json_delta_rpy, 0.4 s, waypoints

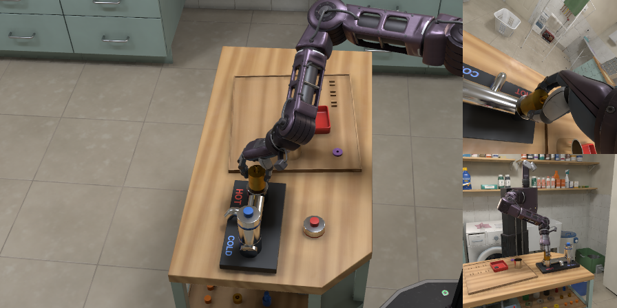R 502 -288 104, 0 1 -100, 69 -72 -1, 34, tips 12 15 105, 21 62 105, 5 63 106, -8 35 48, -18 34 44. Base. Camera 885 755 1319, -21 -67 -72, -93 35 -6

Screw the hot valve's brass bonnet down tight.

{"arm": {"position": {"x": -0.6, "y": -0.5, "z": 0.0}, "rotation": {"roll": -1.0, "pitch": 0.3, "yaw": -44.6}, "grip": 0.25, "thumb": {"thumb_x": 4.0, "thumb_y": 18.0, "thumb_z": -4.0}, "index": {"index_x": -1.4, "index_y": -9.0, "index_z": -1.9}, "middle": {"middle_x": -0.2, "middle_y": -10.7, "middle_z": -3.0}, "ring": {"ring_x": -0.1, "ring_y": 0.1, "ring_z": -0.3}, "little": {"little_x": 0.0, "little_y": 1.0, "little_z": -1.0}}, "base": {"forward": 0.1, "left": 0.2, "turn_left": 0.0}}
